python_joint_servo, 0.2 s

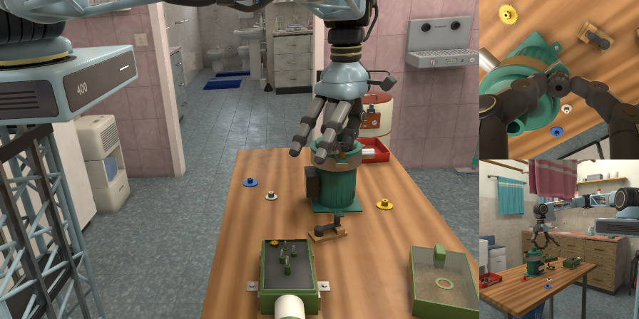R joints 43 85 81 114 -90 80 -156, 641 110 189, 0 0 -100, -67 -74 0, 22, tips 0 -24 177, 30 126 155, 0 21 179, -30 126 156. Torso joints 677. Base. Camera 486 -658 488, -8 92 -39, 100 6 -7
arm.servo_j([0.742, 1.490, 1.405, 1.996, -1.562, 1.390, -2.727])
arm.gripper.move(0.022)
arm.move_thumb(0.000, -0.024, 0.177)
arm.move_index(0.030, 0.126, 0.155)
arm.move_middle(0.000, 0.021, 0.179)
arm.move_ring(-0.030, 0.126, 0.156)
torso.move(0.677)
base.move(0.000, 0.000, 0.000)

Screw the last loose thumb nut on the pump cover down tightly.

arm.servo_j([0.742, 1.489, 1.404, 1.995, -1.561, 1.388, -2.370])
arm.gripper.move(0.007)
arm.move_thumb(0.000, -0.012, 0.173)
arm.move_index(0.030, 0.125, 0.156)
arm.move_middle(0.000, -0.002, 0.170)
arm.move_ring(-0.030, 0.125, 0.156)
